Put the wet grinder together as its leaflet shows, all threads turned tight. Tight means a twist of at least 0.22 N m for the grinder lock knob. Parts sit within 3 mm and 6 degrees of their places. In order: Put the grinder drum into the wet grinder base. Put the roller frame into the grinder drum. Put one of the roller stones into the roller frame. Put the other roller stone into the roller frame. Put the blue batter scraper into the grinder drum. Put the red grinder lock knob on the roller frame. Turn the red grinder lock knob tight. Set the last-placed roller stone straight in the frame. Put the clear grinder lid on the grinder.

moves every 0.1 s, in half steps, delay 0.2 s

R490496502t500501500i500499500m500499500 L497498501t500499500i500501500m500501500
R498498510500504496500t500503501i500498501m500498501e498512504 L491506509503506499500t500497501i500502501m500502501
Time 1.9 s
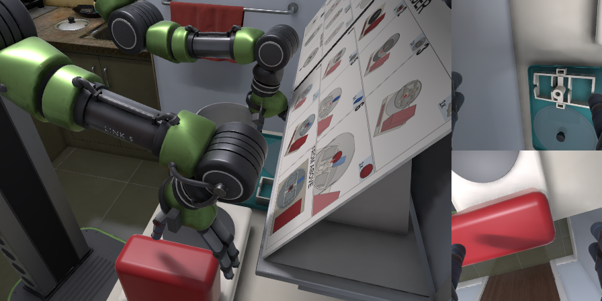C540 R488623331500600500590500457126t500425646i512574647m488574647e426536347 L537622402543588480421548537126t500575645i512426647m488426647e448568444

R509504524502512490500t500511504i500491503m500491503e487532509 L485518522505514498500t500488504i500509503m500509503
R522510543501522483500t500504500i500496500m500496500e473562520 L475532539510524498500t500495500i500505500m500505500
R528514564501532478500t500503499i500497499m500497499e460584530 L466542555512534497500t500497499
R529514580498538475500t500506497i500493498m500493498 L459546565516540499500t500494497i500507498m500507498
R530514591498542475500t500507499i500494499m500494499 L453546573518544500500t500497500i500499500m500499500
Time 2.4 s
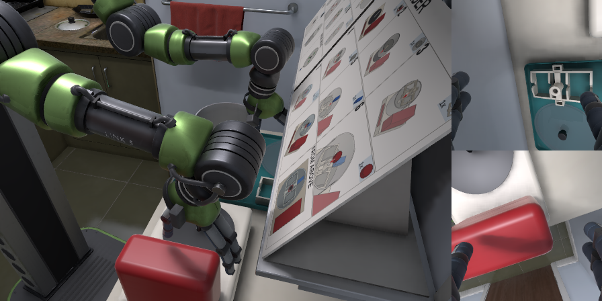C540 R492625336507600500585494448118t500432647i512567648m488567648e422545350 L534627407542588478426547548117t500568647i512433648m488433648e445571447

R528514601498544477500t500508502i500494501m500494501 L448542577518544500500t500489502i500508502m500508502
R523512608498548481500t500502500i500498500m500498500 L444536582519546502500t500497500i500503500m500503500
R510510615497548488500t500509499i500491499m500491499 L438532581519544502500t500491499i500509499m500509499
R496508622499550493500i500491499m500491499 L432526583519544502500t500493498i500507498m500507498
R476504621500550500500t500509499i500490499m500490499 L428524583519544502500t500491499i500509499m500509499
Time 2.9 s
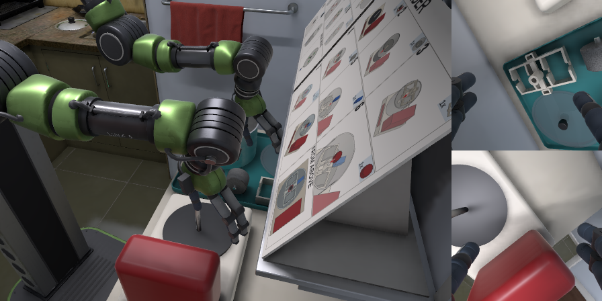C540 R498628356520598493563482425100t500441646i512558647m488558647e413561360 L524635422534591477445539574100t500558646i512441648m488441648e434580454

R458502619503550504500t500511500i500488500m500488500 L424520583519546502500t500489500i500511500m500511500
R440502613506548507500t500512500i500488500m500488500 L422516583519546502500t500488500i500512500m500512500
R427504609508548511500t500512500i500488500m500488500 L420514582519544502500t500488500i500512500m500512500
R416506604510548511500t500512500i500488500m500488500 L416514580521544503500t500488500i500512500m500512500
R411510602510548511500i500492500m500492500 L417514578521544503500t500488500i500512500m500512500
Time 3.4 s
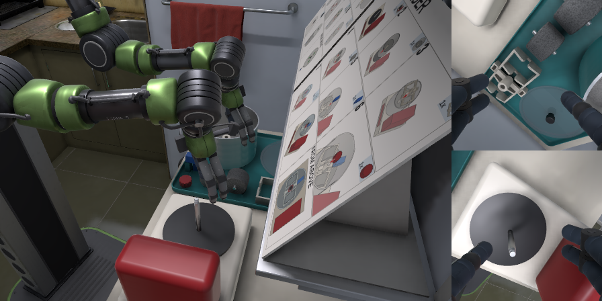C540 R490629380514598488534484408065t500458646i512541646m488541646e401572371 L509640439526594479472528592068t500542646i512457647m488457647e417588462

R407514600510548511500t500510498i500492499m500492499 L417512578521544503500t500488500i500512500m500512500
R407520600511548510500t500503500i500497500m500497500 L418512576521544503500t500495500i500512500m500512500
R411528602511548510500t500505500i500490500m500490500 L420512577521544503500t500494500i500506500m500506500
R416538604510548507500i500496501m500496501 L421514576521544503500t500495500i500505500m500505500
R426548602511548505500t500504500i500496500m500496500 L425514575521544503500t500495499i500503499m500503499
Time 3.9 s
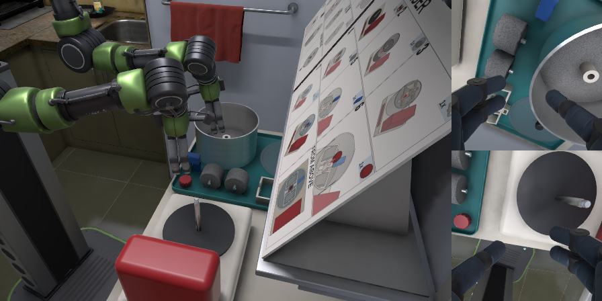C540 R472632401504600492502492400044t500469645i512530646m488530646e385582377 L492643456518597486501514599038t500528646i512473647m488473647e399592469

R436558600510548502500t500504500i500496500m500496500 L428514574519542502500t500488496i500510497m500510497
R449558585511542501500i500497499m500497499 L439512564517536501500t500496499i500503499m500503499
R462554562509532500500t500511497i500490498m500490498 L449510551514530502500t500493498i500505499m500505499
R474540536507522499500t500504499i500497499m500497499 L466506535511520501500t500506502i500497502m500497502
Rt500511497i500492498m500492498
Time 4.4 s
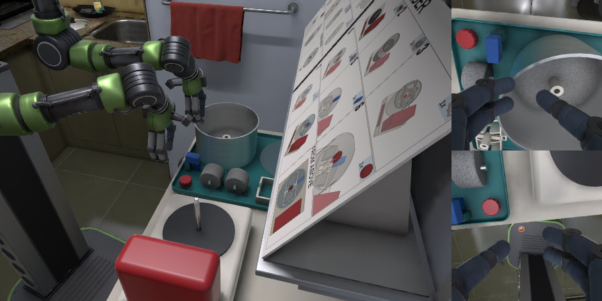C540 R460643420499600498472498404029t500476645i512523646m488523646e373587380 L479646470513599494529502596022t500518644i512479645m488479645e381592473

Rt500496502i500503501m500503501
Li500499500m500499500
hold
R497498501i500502501m500502501
hold
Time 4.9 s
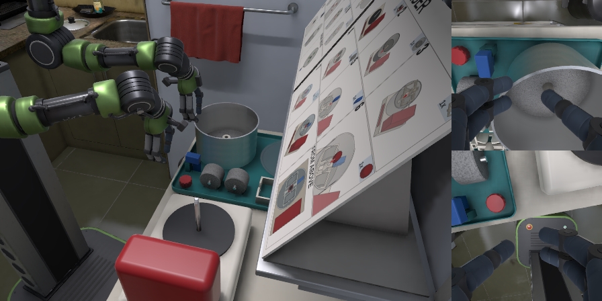C540 R459646422499600500467499406028t500477645i512522646m488522646e370588380 L477646472513599496533500594030t500524645i512477647m488477647e378591473

hold
R496498500 L496498498
L496496498
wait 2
L496498500
hold
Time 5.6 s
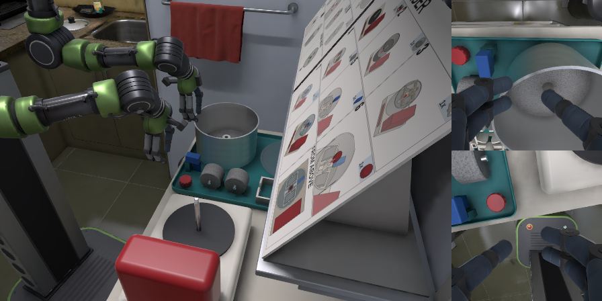C540 R458646423500600500467499406030t500476646i512523647m488523647e370588380 L476646472513599496533500594030t500524645i512477646m488477646e378591473

hold
B501501500
B505508503
R498498499 B513519507
B522531510
B529541513
B532547516
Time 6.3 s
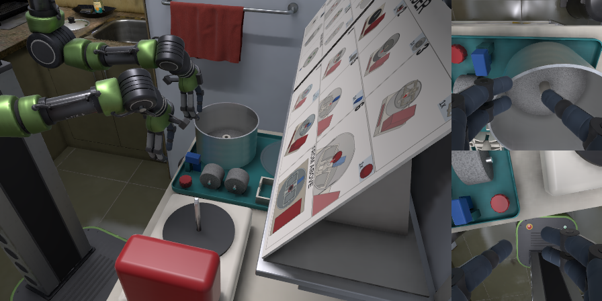C540 R462645426500600500468500405030t500476646i512523647m488523647e379588385 L480645476514599496532499595030t500524645i512477646m488477646e385591478

B533547516
L500500500 B530543515
B525536512
B518526509
B509513504
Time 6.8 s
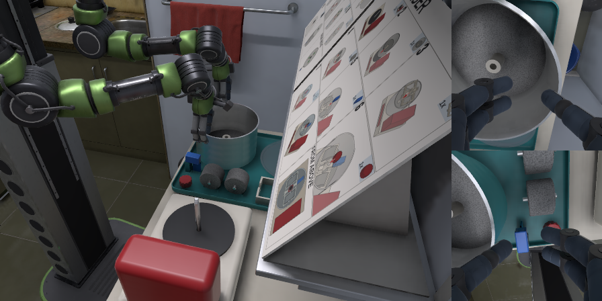C540 R491646450499600499473499404030t500476646i512523647m488523647e406588401 L505647501513599496527500596030t500524645i512477646m488477646e407591495

hold
hold
hold
hold
hold
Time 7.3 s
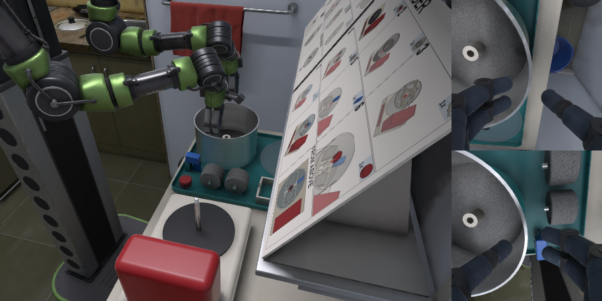C540 R493645453500600500474500403030t500476646i512523647m488523647e409588403 L507646504514599497526500597030t500524645i512477646m488477646e410591498

hold
hold
hold
hold
hold
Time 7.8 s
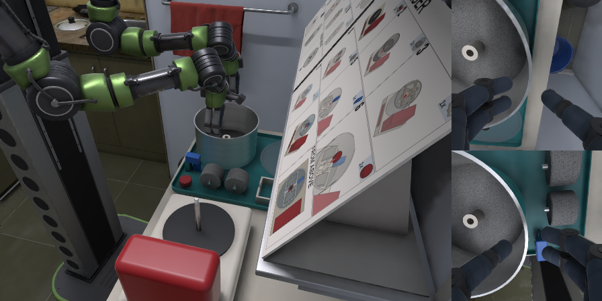C540 R495646454499600499474499403030t500476646i512523647m488523647e410588404 L509646505513599497525500597030t500524645i512477646m488477646e410591498

hold
hold
R500502500 L500502500
R501516503 L498516504
R503532504t500501500i500499500m500499500 L499532506
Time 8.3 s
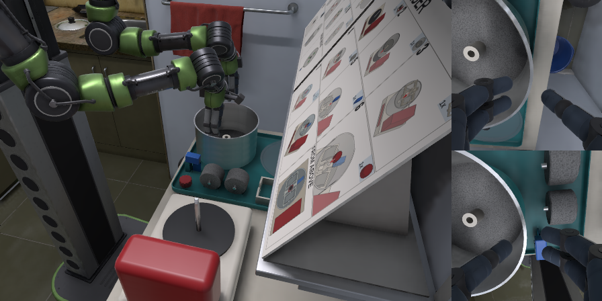C540 R494646453500600500474500403030t500476646i512523647m488523647e410588404 L508646504513599497526500597030t500524645i512477646m488477646e410591497

R503548504t500504499i500497499m500497499 L497548505t500496499i500503499m500503499
R502556501t500503500i500497500m500497500 L498556504t500497500i500503500m500503500
R500554500t500505499i500496499m500496499 L499552502t500495498i500504499m500504499
R498546499t500511497i500491498m500491498 L497544501t500488496i500509498m500509498
R498530499t500504500i500496500m500496500 L498528499t500497501i500504501m500504501
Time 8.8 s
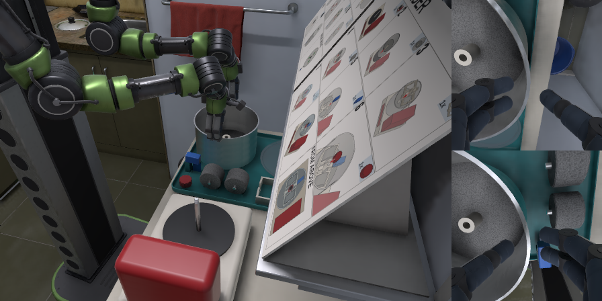C540 R495654454499600500474499403025t500479645i512521646m488521646e412587404 L508654505513599497526500597025t500521645i512479646m488479646e411591497

R496516498t500502501i500497501m500497501 L496516498t500499502
R496506498t500501502i500498501m500498501 Lt500501502i500502501m500502501
Rt500503501i500496501m500496501 Lt500497501i500505500m500505500
R498500499t500504500i500495500m500495500 Lt500496500i500505500m500505500
Rt500505500i500495500m500495500 L498498499t500496500i500505500m500505500
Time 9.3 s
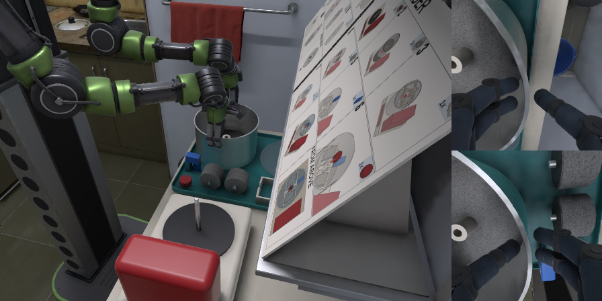C540 R495659454500600500474499403012t500485645i512515646m488515646e412587405 L509659505513599497525500597014t500516645i512485647m488485647e411591497

Rt500505500i500495500m500495500 Lt500495500i500505500m500505500
Rt500505500i500495500m500495500 Lt500495500i500505500m500505500
Rt500505500i500495500m500495500 Lt500495500i500505500m500503500
Rt500506497i500495498m500495498 Lt500497499i500503499m500503499
Rt500517490i500487493m500487493 Lt500486493i500511495m500511495
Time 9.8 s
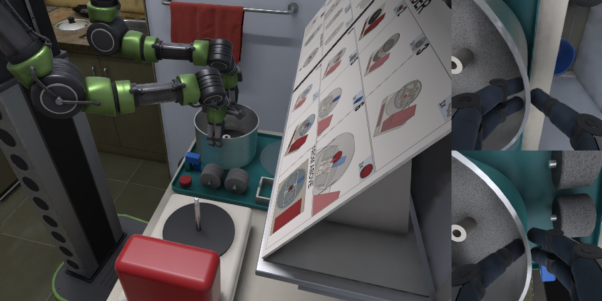C540 R495659454500600500474499403000t500492646i512508647m488508647e412587405 L509659505513599497526500597002t500510646i512491647m488491647e411591497

Rt500527482i500479488m500479488 Lt500476485i500519489m500520489
Rt500527481i500478487m500478487 Lt500472481i500524486m500524486
Rt500527482m500477487 Lt500473482i500523487m500523487
Ri500478488 Li500523487m500523487
Rm500478488
R496494498t500526483
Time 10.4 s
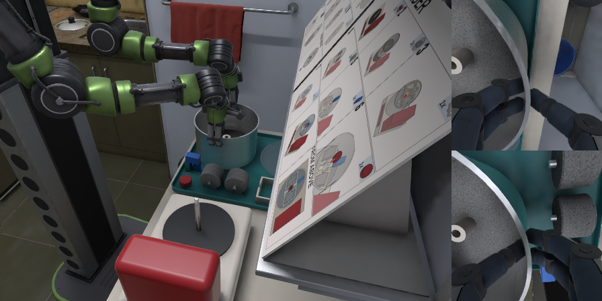C540 R495659454499600499474499403000t500494644i512507646m488507646e412587405 L509659505513599496526500597000t500508644i512492646m488492646e411591497

L496494498
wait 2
R496480498503502499500 L501482498500502500500
R493464497503506499500 L504466495500506500500
R489440495501512498500 L510442489501512498500
R483422490500518500500 L514422480501518498500
R474398479500526500500 L517398464501526498500
R464386468500534500500 L524388445500532500500
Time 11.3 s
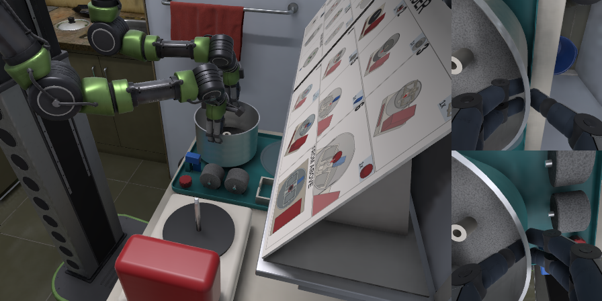C540 R494653453500600500469500405000t500494644i512507646m488507646e409588403 L510653504513599496531500595000t500508644i512492646m488492646e411591497

R458384452501538498500 L523386422500538500500
R453390440501540498500 L520392406500540500500
R452400429500540500500 L513398391500540500500
R450406424500540500500 L508406384500540500500
R449414416500538500500 L502414377500538500500
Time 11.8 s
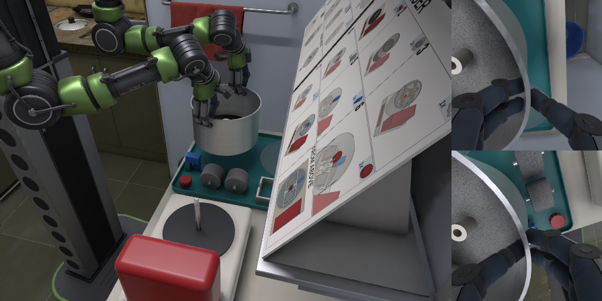C540 R487632444500600500446500416000t500494644i512507646m488507646e397591398 L515632489511599493554500584000t500508644i512492646m488492646e416592498

R448420412500534500500 L497422373498534499500
R451428406500530500500 L493428369498532499500
R450432404500528500500 L487432366498528499500
R453438398498526499500 L486438363500526500500
R454442395498524499500 L483442362500524500500
